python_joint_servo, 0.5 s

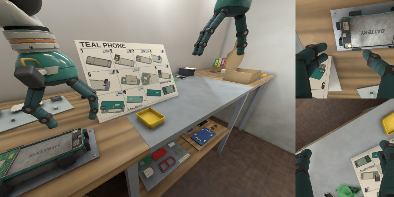R joints 98 71 -68 90 -79 97 132, 509 -282 232, 0 0 -100, 0 100 0, 126, tips 0 -75 146, 12 74 147, -12 74 147. L joints 80 59 -65 115 84 -85 -2, 424 145 81, 3 -7 -100, -28 96 -7, 68, tips 0 44 146, 12 -41 147, -12 -41 147. Torso joints 466. Base. Camera 198 -13 227, 90 -12 -43, -13 -99 0
right.servo_j([1.710, 1.243, -1.191, 1.578, -1.385, 1.701, 2.308])
right.gripper.move(0.126)
right.move_thumb(0.000, -0.075, 0.146)
right.move_index(0.012, 0.074, 0.147)
right.move_middle(-0.012, 0.074, 0.147)
left.servo_j([1.388, 1.034, -1.135, 2.004, 1.458, -1.484, -0.032])
left.gripper.move(0.068)
left.move_thumb(0.000, 0.044, 0.146)
left.move_index(0.012, -0.041, 0.147)
left.move_middle(-0.012, -0.041, 0.147)
torso.move(0.466)
base.move(0.000, 0.000, 0.000)

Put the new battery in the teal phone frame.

right.servo_j([1.710, 1.241, -1.192, 1.576, -1.386, 1.701, 2.307])
left.servo_j([1.331, 1.192, -1.094, 1.642, 1.579, -1.477, -1.173])
left.move_thumb(0.000, 0.043, 0.146)
left.move_index(0.012, -0.042, 0.147)
left.move_middle(-0.012, -0.042, 0.147)
